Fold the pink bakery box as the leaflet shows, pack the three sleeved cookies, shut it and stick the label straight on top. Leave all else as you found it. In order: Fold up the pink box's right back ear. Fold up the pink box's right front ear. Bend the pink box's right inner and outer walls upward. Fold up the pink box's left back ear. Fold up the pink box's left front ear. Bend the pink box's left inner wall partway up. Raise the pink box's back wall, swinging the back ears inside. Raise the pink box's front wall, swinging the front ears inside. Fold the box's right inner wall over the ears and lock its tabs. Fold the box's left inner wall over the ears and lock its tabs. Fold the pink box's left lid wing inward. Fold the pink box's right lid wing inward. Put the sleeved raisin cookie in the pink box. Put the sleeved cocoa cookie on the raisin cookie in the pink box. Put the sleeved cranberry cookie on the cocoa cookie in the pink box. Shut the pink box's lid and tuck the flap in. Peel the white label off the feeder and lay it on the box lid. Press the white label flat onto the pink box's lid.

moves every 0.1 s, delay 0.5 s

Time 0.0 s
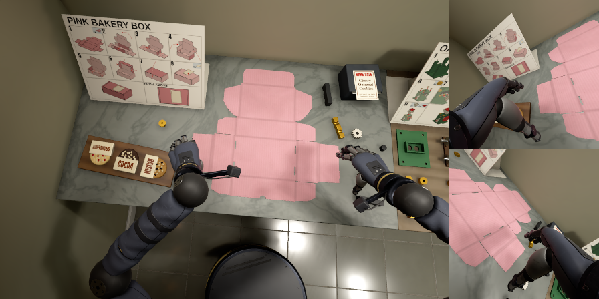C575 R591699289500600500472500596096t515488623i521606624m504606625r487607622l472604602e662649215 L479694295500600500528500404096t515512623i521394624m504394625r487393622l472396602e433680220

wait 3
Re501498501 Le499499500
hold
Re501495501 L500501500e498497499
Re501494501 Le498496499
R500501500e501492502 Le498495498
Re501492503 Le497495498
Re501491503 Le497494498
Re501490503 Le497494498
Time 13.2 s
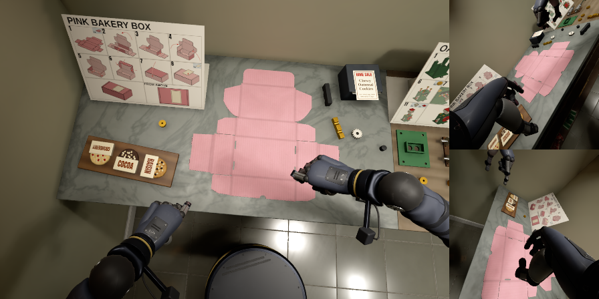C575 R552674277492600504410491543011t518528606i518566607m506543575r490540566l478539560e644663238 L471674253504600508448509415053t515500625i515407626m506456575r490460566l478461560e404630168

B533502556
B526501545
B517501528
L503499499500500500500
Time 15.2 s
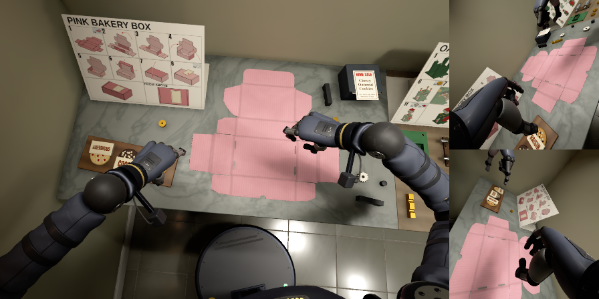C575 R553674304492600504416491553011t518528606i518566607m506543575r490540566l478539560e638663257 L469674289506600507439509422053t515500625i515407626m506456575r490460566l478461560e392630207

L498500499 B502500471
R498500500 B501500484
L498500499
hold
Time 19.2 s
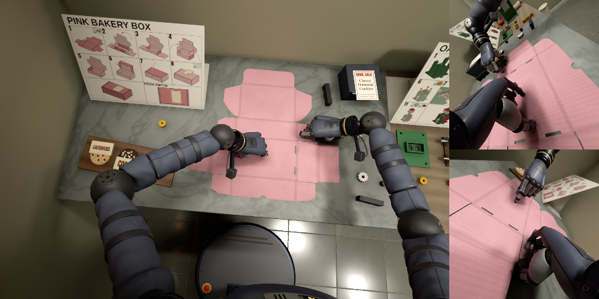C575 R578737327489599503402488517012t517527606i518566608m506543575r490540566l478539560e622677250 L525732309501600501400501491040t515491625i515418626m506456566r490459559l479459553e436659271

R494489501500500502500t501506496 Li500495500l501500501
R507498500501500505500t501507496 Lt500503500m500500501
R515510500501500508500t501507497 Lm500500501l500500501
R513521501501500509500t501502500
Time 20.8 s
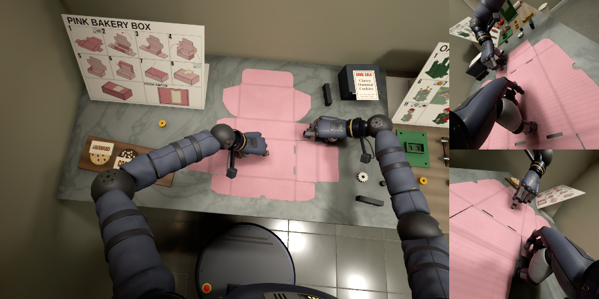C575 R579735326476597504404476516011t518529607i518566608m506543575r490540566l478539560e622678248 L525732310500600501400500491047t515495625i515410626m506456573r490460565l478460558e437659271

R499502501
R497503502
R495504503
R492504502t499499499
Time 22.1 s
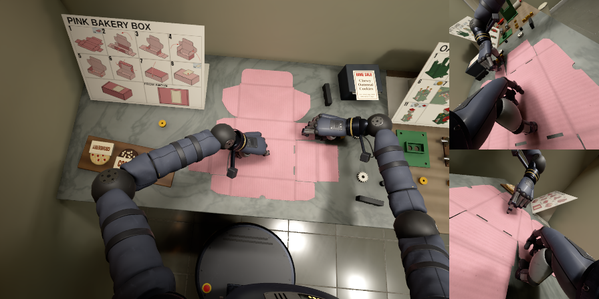C575 R576732328465594506408465515013t517527606i518566608m506543575r490540566l478539560e620678249 L525732310500600501400500491048t516496625i515410625m506456573r490460565l478460558e437659271

R467509505498500487500
R469517504499500492500
R475524504499500496500t500503499m500499499
R481525503
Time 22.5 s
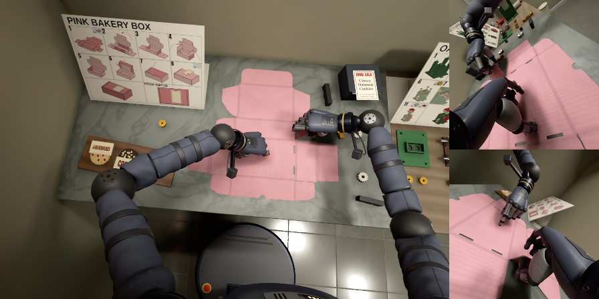C575 R564725328466594505407466515012t517527606i518566608m506543575r490540566l478539560e618679249 L525732310500600501400500491048t516496625i515410625m506456573r490460565l478460558e437659271

R489517502
R498503501
R510483500
R520465499
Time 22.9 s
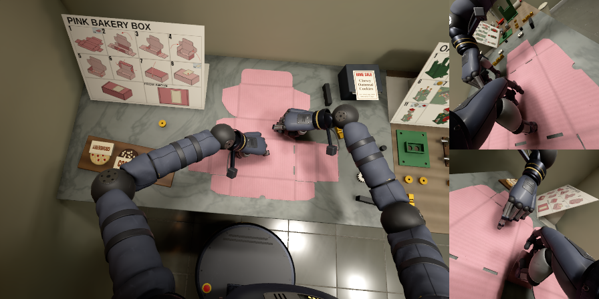C575 R551729329482598503403482516012t517528607i518566608m506544575r490540566l478539560e612677255 L525732310500600501400500491048t516496625i515410625m506456573r490460565l478460558e437659271

R528461494t500499501
R531469486
R530485473t500498500
R527499461t500499500e538506465
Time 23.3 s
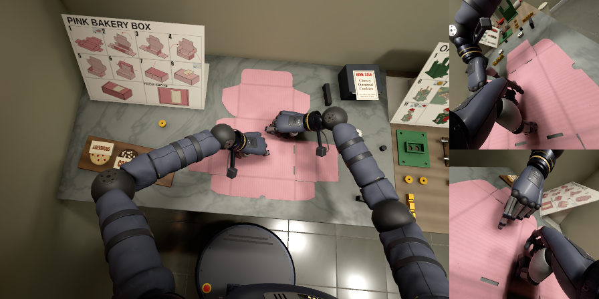C575 R548733329483599503403483516010t517530606i518566608m506543574r490540566l478539560e607678256 L525732310500600501400500491048t516496625i515410625m506456573r490460565l478460558e437659271

R523511455499500499500
R520519454
R517523455499500498500
R515524455
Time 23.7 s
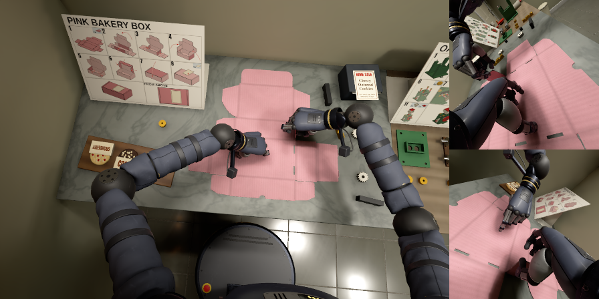C575 R560718325483598503403483516010t517529607i518566608m506543574r490540566l478539560e619676252 L525732310500600501400500491048t516496625i515410625m506456573r490460565l478460558e437659271

R515524455499499498500
R514523458499499497500
R509515474499500498500
hold
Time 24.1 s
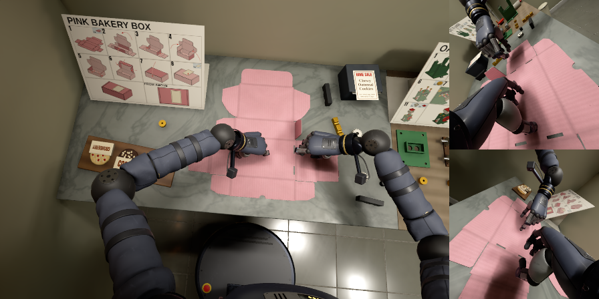C575 R570723305484599503403484516011t517529607i518566608m506543574r490540566l478539560e634679235 L525732310500600501400500491048t516496625i515410625m506456573r490460565l478460558e437659271

hold
hold
hold
hold
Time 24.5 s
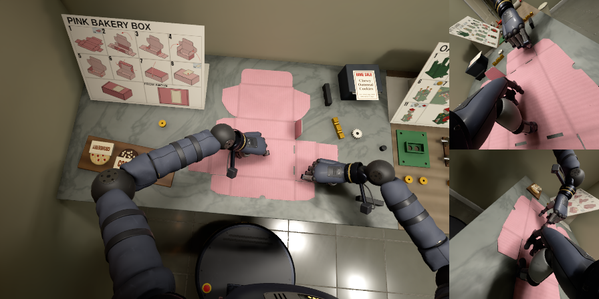C575 R576733286488599502402488516011t517528607i518566608m506543574r490540566l478539560e643680218 L525732310500600501400500491048t516496625i515410625m506456573r490460565l478460558e437659271

hold
R499501501
hold
hold
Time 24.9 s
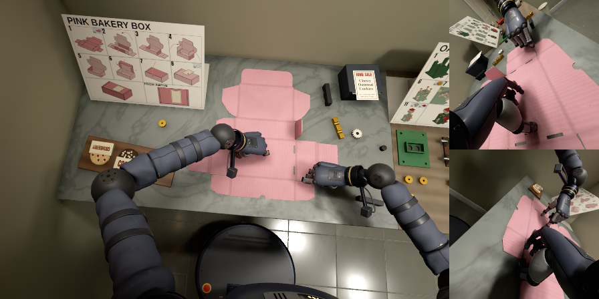C575 R576733286488599502402488516011t517528607i518566608m506543574r490540566l478539560e644679216 L525732310500600501400500491048t516496625i515410625m506456573r490460565l478460558e437659271

hold
R499505501
R499509500
R499511500
R498511500500499500500
R496507501
R493505501
R491505501t500499501m500501500
R490504501
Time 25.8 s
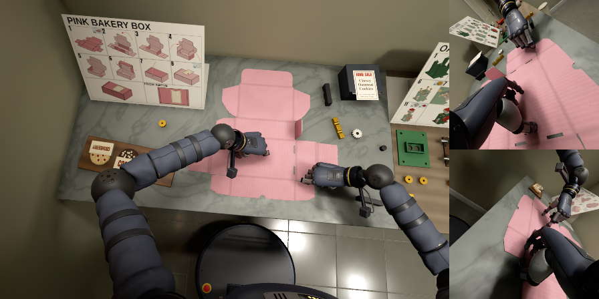C575 R576735286488599502402488516011t517528607i518566608m506543574r490540566l478539560e643680216 L525732310500600501400500491048t516496625i515410625m506456573r490460565l478460558e437659271

R491499501i499502500
R492493501i499502500
R492488502i500501500
R492484502i500499500
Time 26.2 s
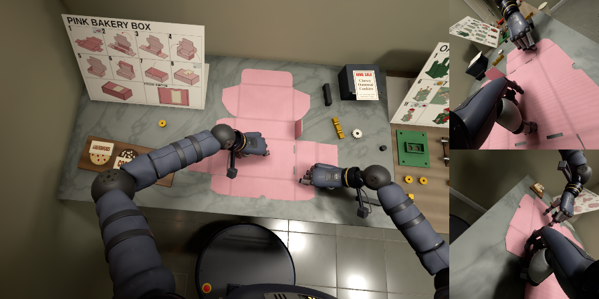C575 R575737286488599502402488515010t517529605i518564607m506543574r490540566l478539560e642681216 L525732310500600501400500491048t515496625i515410625m506456573r490460565l478460558e437659271

R491483502t499503498i500499500
R491485502500500501500t499504498
R502493502500500504500t499505497
R514503501501500506500t499506497
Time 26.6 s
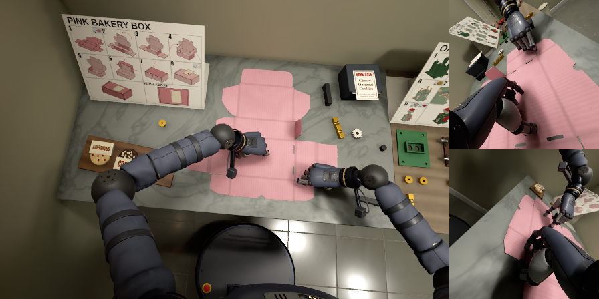C575 R573736285489599502402488515014t518526608i517566608m506544574r490540566l478539560e642681217 L525732310500600501400500491050t515499625i515410625m506456573r490460565l478460558e436659271

R515516501501500508500t500503499
R509524501501500508500t500499501
R503518501501500505500
hold
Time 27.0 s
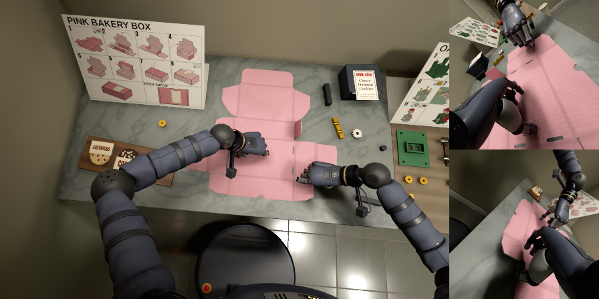C575 R571730285488599502402488515015t518525608i517566608m506544574r490540566l478539560e643680218 L525732310500600501400500491051t514499624i515410625m506456573r490460565l478460558e436659271

Rt500499500
hold
R499502501499500499500
R497505500498501494500 L498510498
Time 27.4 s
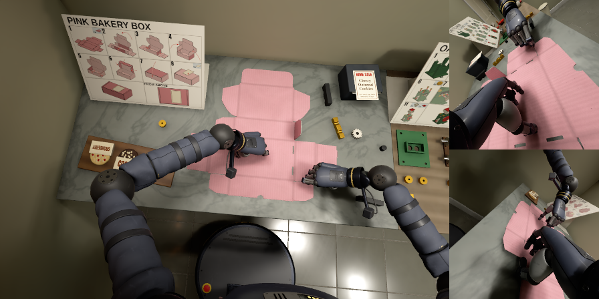C575 R575733285479598503403479515010t517530606i517566608m506544574r490540566l478539560e643681214 L524732310500600501400500491051t514499624i515410625m506456573r490460565l478460558e436659271

R495508499498502489500 L498511498
R493507499499501491500
R490505500t501499501
R490505501499500499500
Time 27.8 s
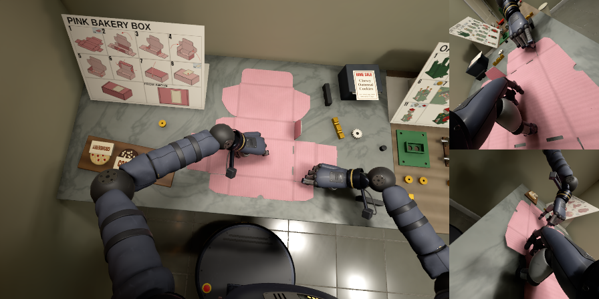C575 R575736285476597504404476515012t517529606i517566608m506544574r490540566l478539560e643681213 L525732310500600501400500491051t514499624i515410625m506456573r490460565l478460558e436659271

R490503501t502499502
R490499501
R491494501t502501501 L497512499
R491489501t501503499
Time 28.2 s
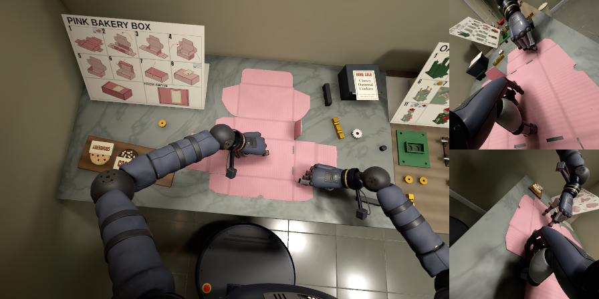C575 R574737285487599503402487517011t516529605i518565607m506544574r490540566l478539560e642681215 L525732310500600501400501491051t514499624i515410625m506456573r490460565l478460558e437659271

R491485502
R490485502t500506497
R491486502500500502500t500507496
R502493501500500504500t499508495
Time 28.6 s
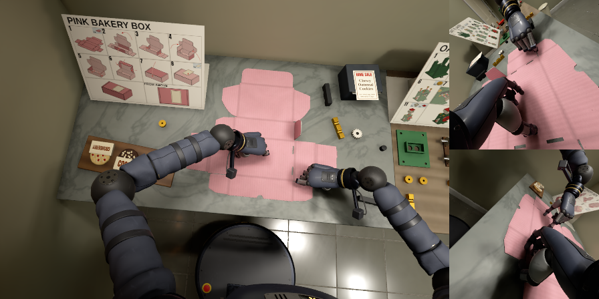C575 R572736285489599503402489517014t517526608i517565608m506544574r490540566l478539560e641682217 L525732310501600501400501491052t514501624i514411625m506456573r490460565l478460558e436659271

R514502501501500506500t499509496
R515516501501500508500t499505498
R509524501501500508500t500499501
R503518501501500505500t500497502
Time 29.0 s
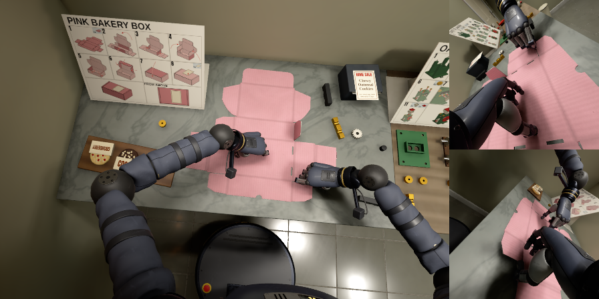C575 R571732285489599502402489517016t518524609i517565608m506544574r490540566l478539560e642681218 L525732310501600501400501491053t513502624i515411625m506456573r490460565l478460558e436659270

R502507502 L498511498
hold
Rt500499500
R500502500499501499500t500498500
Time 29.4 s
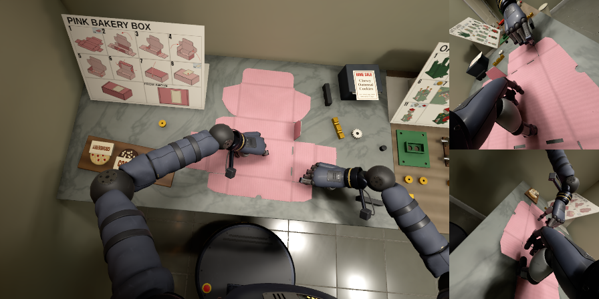C575 R573731285481598504403481517008t517532605i517566608m506544574r490540566l478539560e644680214 L524732310501600501400501491053t513501624i515410625m506456573r490460565l478460558e436659271

R496505495498501494500
R493508491497502489500
R492507494498502491500
R492506499
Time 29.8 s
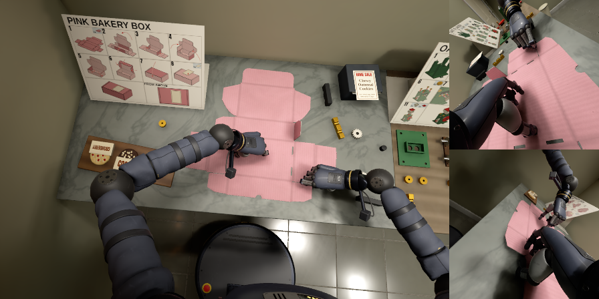C575 R574736285476597505404476516010t517529606i517566608m506544574r490540566l478539560e643681213 L524732310501600501400501491053t513501624i515411625m506456573r490460565l478460558e436659271

R491505501t502499502
R491505502
R491505502i500501501
hold
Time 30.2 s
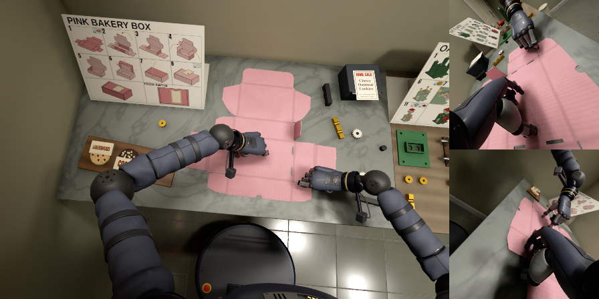C575 R573736283482598503403482518012t516528606i517566608m506544574r490540566l478539560e643681213 L524732310501600501400501491053t513502624i515411625m506456573r490460565l478460558e436659271

Rt501502501
hold
R493505500
R493501500t501504500
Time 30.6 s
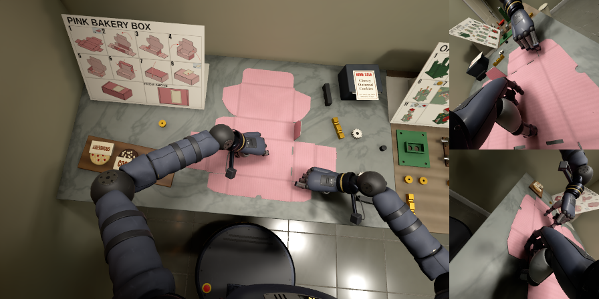C575 R572737283489599503403489520013t517527606i517565608m506544574r490540566l478539560e642681214 L525732310501600501400501491053t513502624i514411625m506456573r490460565l478460558e436659270

R492495500t501505500
R491489501t501506499
R491485502t501508497
R490484503t501509496
R490486503t501511495
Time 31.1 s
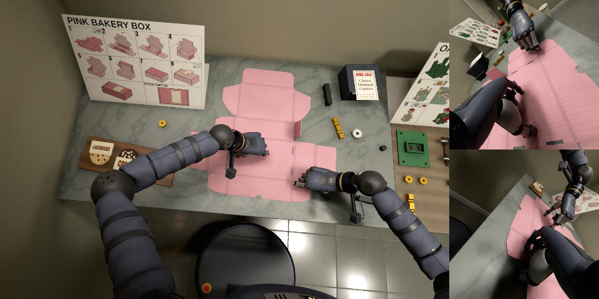C575 R571736283489599503403489520015t517525607i518566608m506544574r490540566l478539560e642682214 L525732310501600501400501491053t513502624i514412625m506456573r490460565l478460558e436659270

R500493502500499504500
R512503501501499507500t500512495
R514516502502500508500
R509524503502501508500t499500500
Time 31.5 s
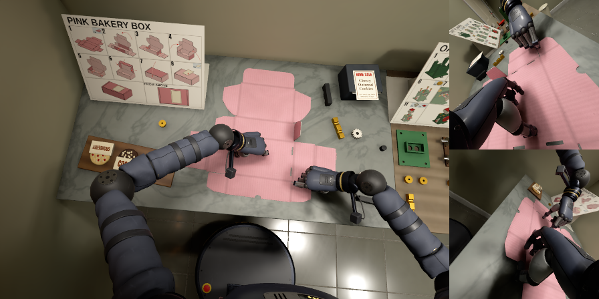C575 R570732282489599502403488520017t518523609i518566608m506544574r490540566l478539560e643681215 L525732310501600501400501491054t512503624i515411625m506456573r490460565l478460558e436659270

R503518503t499495502
R501507502500500502500
Rt500496502
R501501501
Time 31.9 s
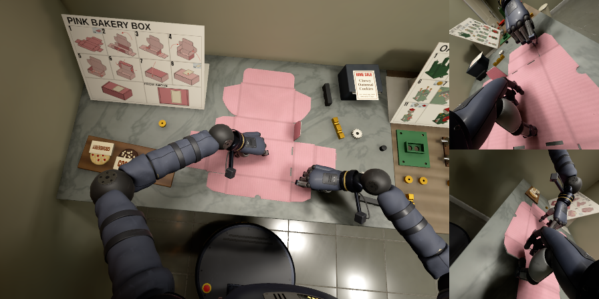C575 R570729282484599503403484519009t518531605i518566608m506544574r490540566l478539560e644680214 L524732310501600501400501491054t512502624i515411625m506456573r490460565l478460558e436659270

hold
R500504499499501497500
R498507498499501495500t500499500
R496506499499501496500
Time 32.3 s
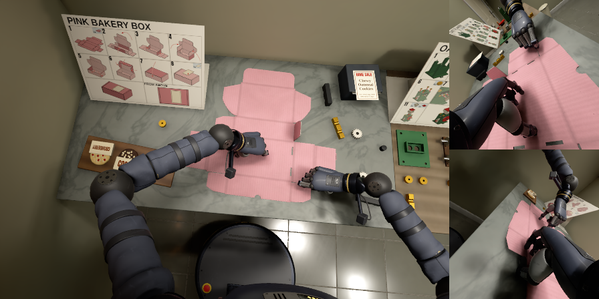C575 R572736283476597505405476519010t517530605i518566608m506544574r490540566l478539560e643681211 L524732310501600501400501491054t512502624i515411625m506456573r490460565l478460558e436659270

R493505500
R491504502t502499501
R491504502i500500499
hold
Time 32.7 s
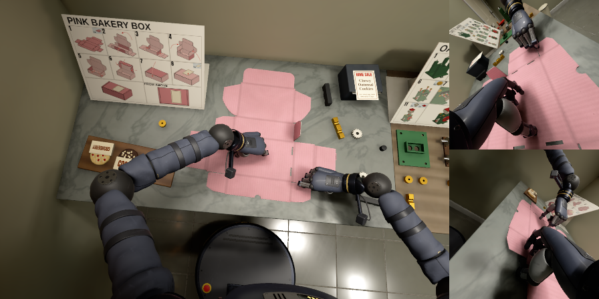C575 R572736283479598505404479520011t517529606i518566608m506544574r490540566l478539560e643681211 L524732310501600501400501491054t512502624i515411625m506456573r490460565l478460558e436659270

R493505501
hold
Ri500500501
Rt501502500
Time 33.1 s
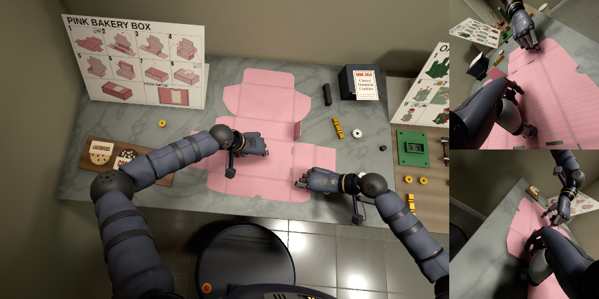C575 R571736283482598505404482521013t517527606i518566608m506544574r490540566l478539560e643682212 L524732310501600501400501491054t512502624i515411625m506456573r490460565l478460558e436659270

R493503501
R493501501
R493497501500500504500t501503500
R493493501501500507500
R494491501501500507500t501505499
R494491502501500506500t501506498
R494495502t501507497
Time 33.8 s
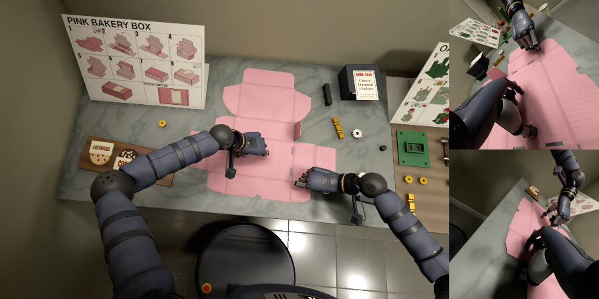C575 R570736283483598505404482521014t517526607i518566608m506544574r490540566l478539560e642682212 L525732310501600501400501491053t512502624i514412625m506456573r490460565l478460558e436659270

hold
R496500502t500508497
Rt500508498
hold
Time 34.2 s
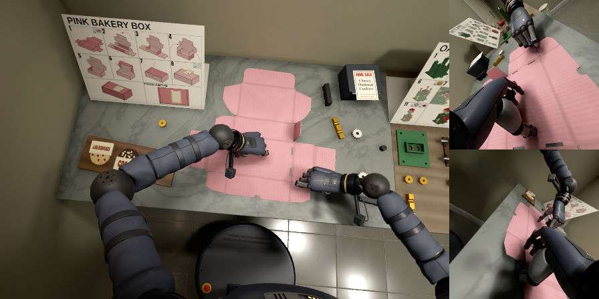C575 R569733283475597506405475520015t518525608i518566608m506544574r490540566l478539560e643682211 L524732310501600501400501491054t512503624i515412625m506456573r490460565l478460558e436659270

Rt500508499
R495499502
R493495503t499508499
R491491503t499508498
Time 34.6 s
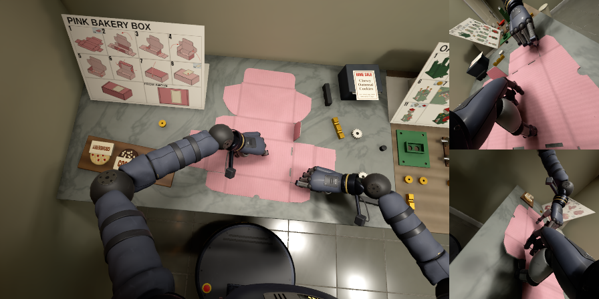C575 R569732283474596506406473520014t518526606i518566608m506544574r490540566l478539560e643682211 L524732310501600501400501491054t512503624i515412625m506456573r490460565l478460558e436659270

R490490503
R495494503
R508500502499500500500
R515510501499500499500
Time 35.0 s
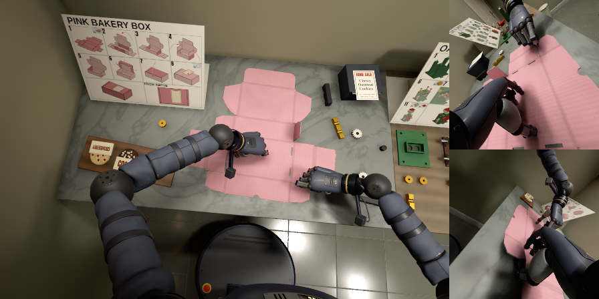C575 R569731282474596506406473520013t518527606i518566608m506544574r490540566l478539560e643682210 L524732310501600501400501491053t512503624i515412625m506456573r490460565l478460558e436659270

R512523501499500498500t500502500
R506525501499500498500t500496502
R502515501t500494502
Rt500494501
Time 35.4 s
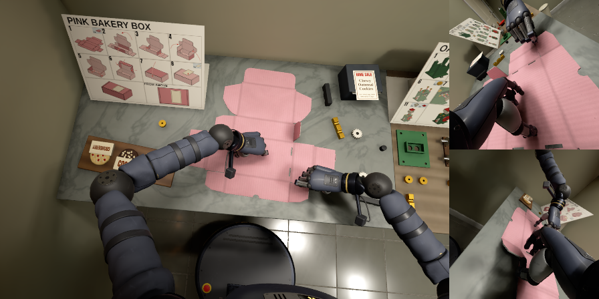C575 R567727282474596506406473520009t517531605i518566608m506544574r490540566l478539560e643681211 L524732310501600501400501491053t512503624i514413625m506456573r490460565l478460558e436659270

hold
hold
hold
hold
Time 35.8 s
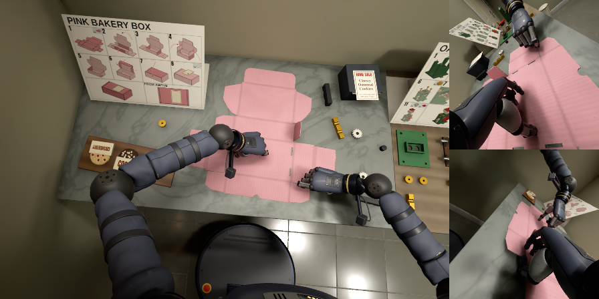C575 R572735282476597505405475520007t517533606i518566608m506544574r490540566l478539560e643681210 L524732310501600501400501491053t512502624i515412625m506456573r490460565l478460558e436659270

R501501502t501499501
Rt501498501
R501501502
Rt500499500
R501502502
hold
R498503502
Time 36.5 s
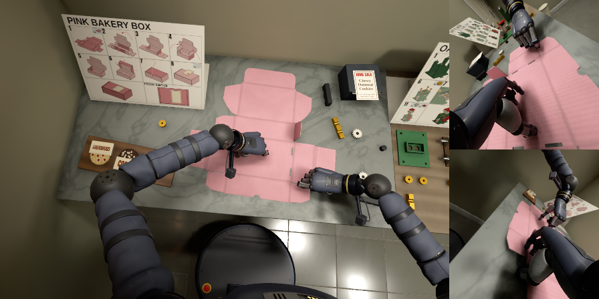C575 R572736282476597505405476520012t518529606i518566608m506544574r490540566l478539560e643682210 L524732310501600501400501491053t513502624i515411625m506456573r490460565l478460558e436659271

R496504501500501500500
R494504502t499500500
R492504502500501501500
R492497502501500507500
R492489501502500513500
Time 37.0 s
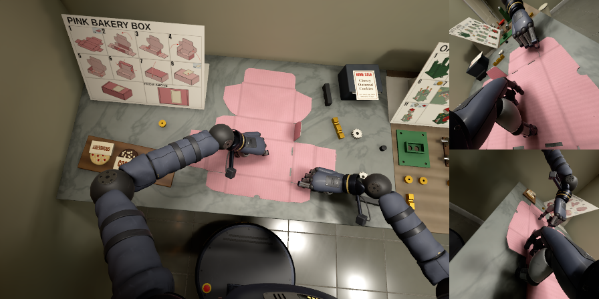C575 R572736283476597505405476520012t518528606i518566608m506544574r490540566l478539560e643681210 L524732310501600501400501491053t513501624i514411625m506456573r490460565l478460558e436659271

R487482503503500515500t500501500
R483477504503500512500t500501500
R476480505501500503500t500502500
R470486506498500493500
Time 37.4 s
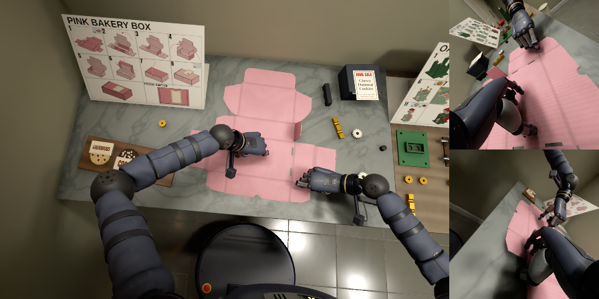C575 R570736283477597506405476522013t517527607i518566608m506544574r490540566l478539560e642682211 L525732310501600501400501491053t513501624i514411625m506456573r490460565l478460558e436659271

R466493506496500486500t500502499
R466500506496500484500
R468508507497500487500
R470514506498500492500
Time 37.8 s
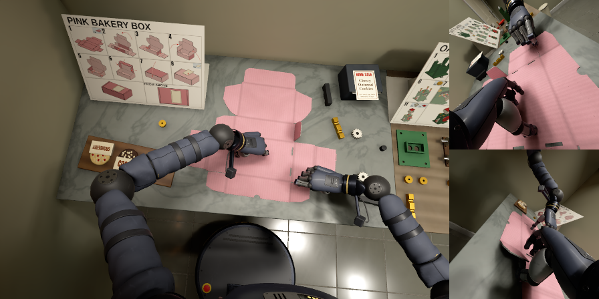C575 R564728283460591509411459520013t517527607i518566608m506544574r490540566l478539560e641684208 L525732310501600501400501491053t513501624i515411625m506456573r490460565l478460558e436659271

R475521505499500496500
R481525504t501502500
R489519503
R497506501
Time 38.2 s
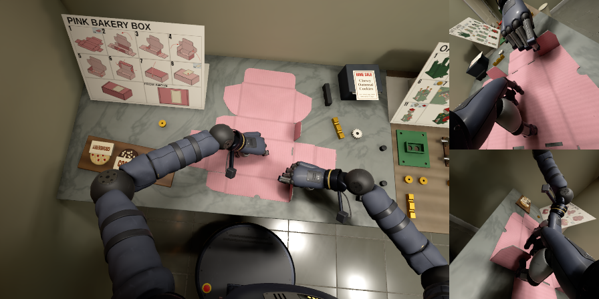C575 R552725285475597506406475521013t517527607i518566608m506544574r490540566l478539560e636685219 L525732310501600501400501491053t513501624i515411625m506456573r490460565l478460558e436659271

R508487500t500500501
R517469499
R526462499
R532466499t500499500
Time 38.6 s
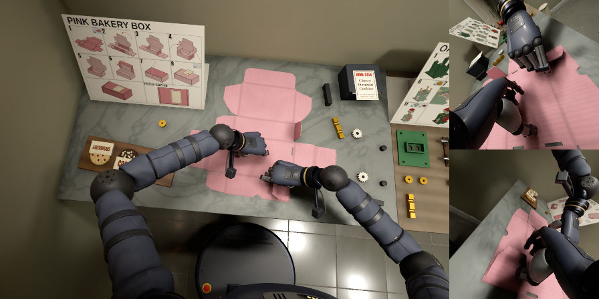C575 R541733287483598504404483522011t517529606i518566608m506544574r490540566l478539560e626689225 L525732310501600501400501491053t513501624i515411625m506456573r490460565l478460558e436659271

R539479502
R545492507
R547502512
R546507516
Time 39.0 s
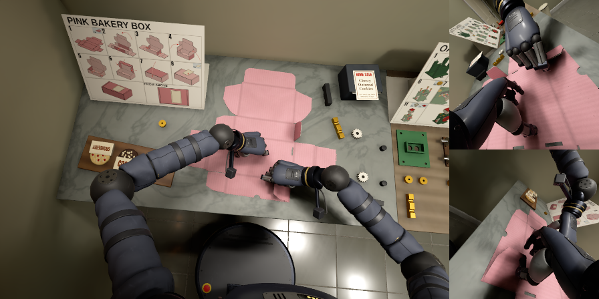C575 R543728286483598504404483522011t518529606i518566608m506544574r490540566l478539560e629688225 L525732310501600501400501491053t513501624i515411625m506456573r490460565l478460558e436659271

R544510520
R544512522
R543513523
R542515522499500499500
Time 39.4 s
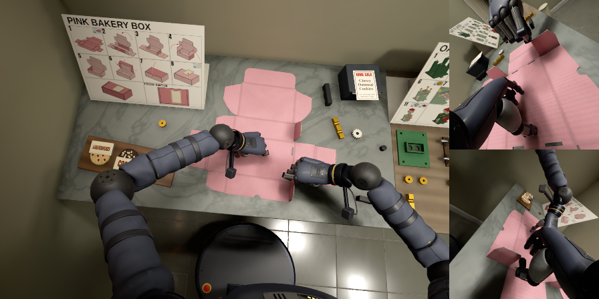C575 R559718287483598504404482522011t518529606i518566608m506544574r490540566l478539560e641680222 L525732310501600501400501491053t513501624i515411625m506456573r490460565l478460558e436659271

R536523518499500497500
R528531512499500495500
R516525506499500495500
hold
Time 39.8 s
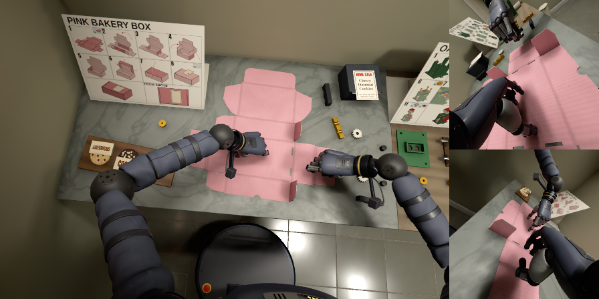C575 R576720293483598504404482522011t518529606i518566608m506544574r490540566l478539560e646676220 L525732310501600501400501491053t513501624i515411625m506456573r490460565l478460558e436659271

hold
R500500501
hold
hold
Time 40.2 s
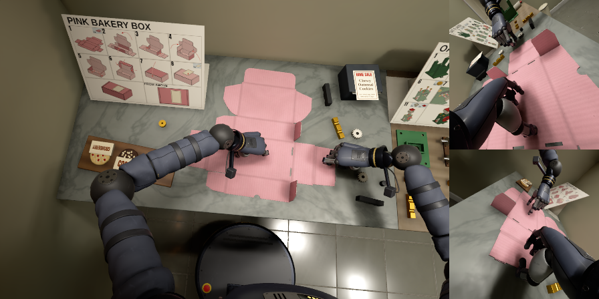C575 R594730301486599503403486522011t518529606i518566608m506544574r490540566l478539560e645675223 L525732310501600501400501491053t513501624i515411625m506456573r490460565l478460558e436659271

R501505502500500502500
R501510501501500504500
R501512501501501504500
R501511501500501504500
